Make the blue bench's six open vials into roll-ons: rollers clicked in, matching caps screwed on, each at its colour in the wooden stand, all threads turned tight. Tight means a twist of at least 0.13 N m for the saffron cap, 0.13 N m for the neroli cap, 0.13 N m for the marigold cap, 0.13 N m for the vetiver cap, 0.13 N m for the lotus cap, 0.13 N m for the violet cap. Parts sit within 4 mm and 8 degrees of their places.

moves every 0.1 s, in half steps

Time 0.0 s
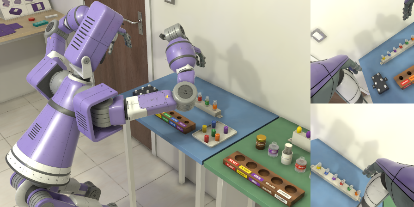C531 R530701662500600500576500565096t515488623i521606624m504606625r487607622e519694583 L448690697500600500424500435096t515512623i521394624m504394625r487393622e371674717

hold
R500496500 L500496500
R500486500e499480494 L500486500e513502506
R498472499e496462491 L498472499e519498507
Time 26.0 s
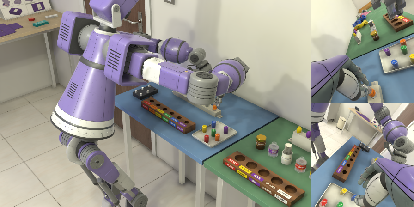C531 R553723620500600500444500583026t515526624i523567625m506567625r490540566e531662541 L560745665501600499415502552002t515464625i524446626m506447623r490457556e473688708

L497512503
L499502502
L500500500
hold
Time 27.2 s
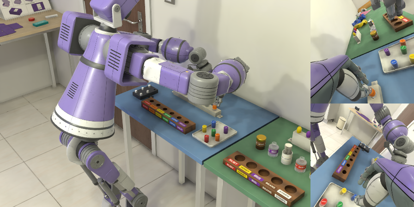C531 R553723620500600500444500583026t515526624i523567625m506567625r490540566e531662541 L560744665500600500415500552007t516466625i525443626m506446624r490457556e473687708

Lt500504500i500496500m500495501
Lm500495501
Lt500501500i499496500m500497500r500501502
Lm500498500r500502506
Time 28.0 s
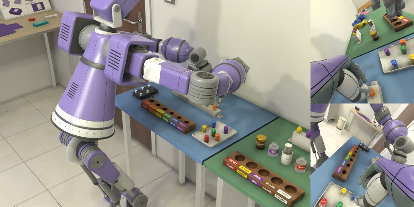C531 R553723620500600500444500583026t515526624i523567625m506567625r490540566e531662541 L560744665500600500415500552014t516468625i524438625m506439625r490460564e473687708

L500486503
L500486503
L500490500
hold
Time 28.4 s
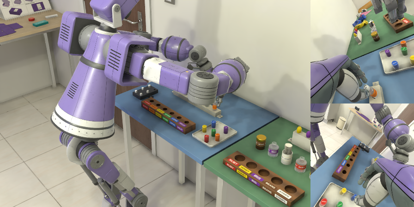C531 R553723620500600500444500583026t515526624i523567625m506567625r490540566e531662541 L560742665500600500414500552015t516468625i524438625m506439625r490460566e473686709

hold
hold
Lt499496499i500502500m500502500
Lt499494499i500504500m500504500
L502502501t500494500
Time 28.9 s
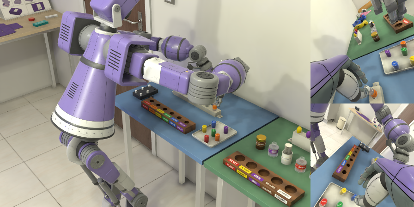C531 R553723620500600500444500583026t515526624i523567625m506567625r490540566e531662541 L560741665500600500415500552008t515464624i524441625m506441625r490460566e473686709

Lt500496500i500504500m500504500
L500500500t500496500i500504500m500504500
Lt500496500i500504500m500504500
Lt500496500i500504500m500504500
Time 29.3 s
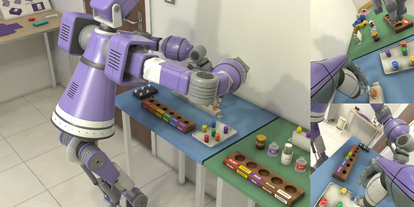C531 R553723620500600500444500583026t515526624i523567625m506567625r490540566e531662541 L561742665500600500415500552000t515460624i524445625m506446625r490460566e473686709

L499506502t500497500i500505500m500504500e500494503
L499510502t500498499i500501500m500500499e500498503
L497514503t501493498i499502499m500501499r500500498
L496518502t501493497r500500497
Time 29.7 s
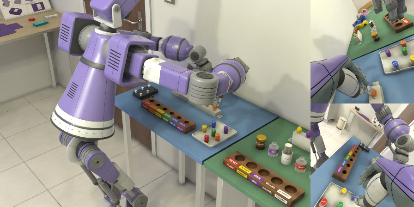C531 R553723620500600500444500583026t515526624i523567625m506567625r490540566e531663541 L560742665500600500415501552000t514459624i524446625m506447624r490460565e473685709

L497522503
L497526503502500501500r500500497
L496530502r500500497
L495534503
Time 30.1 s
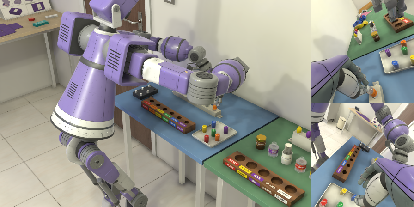C531 R553723620500600500444500583026t515526624i523567625m506567625r490540566e531663541 L560743665501600499415502552000t514459624i524446625m506448624r490460561e473686709

L495536506r500499497
L495540506
L493546505
R504502501 L502502501500500503500
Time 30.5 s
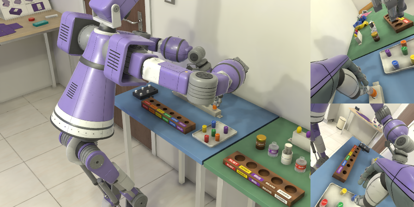C531 R553723620500600500444500583026t515526624i523567625m506567625r490540566e531663541 L560743665502600499415502552000t514459624i524447625m506448624r490459559e473686709

hold
hold
hold
hold
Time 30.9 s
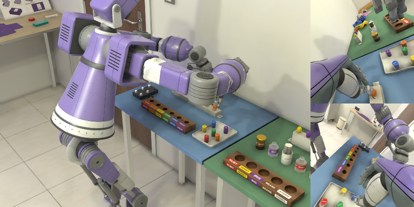C531 R553723620500600500444500583026t515526624i523567625m506567625r490540566e531663541 L561742666501600499415501552000t514457623i524446625m506447625r490459559e473686709

L500506500
L500506500502500501500r500499500
L498504499t501498499i500500499m500499499r500500501
L498500499502500501500t501506501i500494500m500493501r500501504
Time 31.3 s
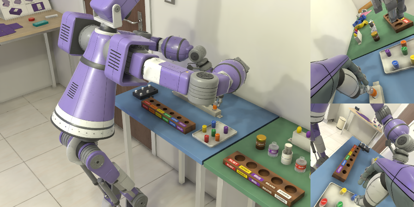C531 R553723620500600500444500583026t515526624i523567625m506567625r490540566e531663541 L560742665501600500415501552000t514457623i524445625m506446624r490458559e473686709

L500498500t501513501i501490500m500489501r500502507
L500496500t501514501i501490500m500489501r500501506
L497484500i500493500
L492470504i499497500
